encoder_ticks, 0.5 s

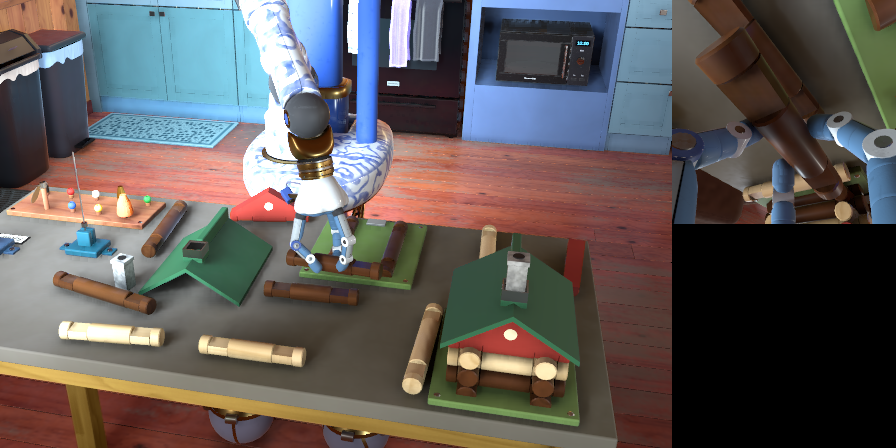R joints 5 39 32 92 -20 39 -83, 593 204 83, 21 21 -96, -43 90 10, 35, tips 0 -25 146, 25 14 147, -21 11 145. Torso joints 477. Base. Camera 1694 444 710, -88 -19 -44, -21 98 0
2104,2496,2415,3093,1826,2494,1104,35,0,-25,146,25,14,147,-21,11,145,477,0,0,2048

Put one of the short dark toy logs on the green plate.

2142,2405,2482,3308,1870,2413,1094,20,0,-21,145,15,7,143,-16,14,144,477,0,0,2048
